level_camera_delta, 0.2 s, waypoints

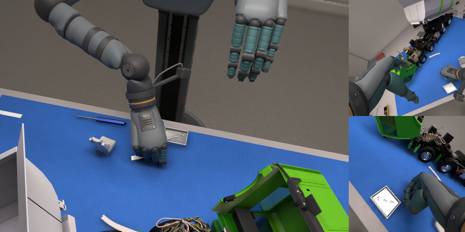R 31 749 518, 16 99 3, 20 0 -98, 0, tips 17 39 106, 19 50 107, 7 43 67, -10 40 59, -21 40 53. L 144 408 509, 0 100 0, 18 0 98, 96, tips 15 12 123, 21 -106 124, 4 -106 125, -13 -107 122, -28 -104 102. Camera 747, 7 76 65, 100 -9 0

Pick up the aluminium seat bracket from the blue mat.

R501497500500500500502t500492502i498512501m500498504r500500503l501498503 L500500500500500500500
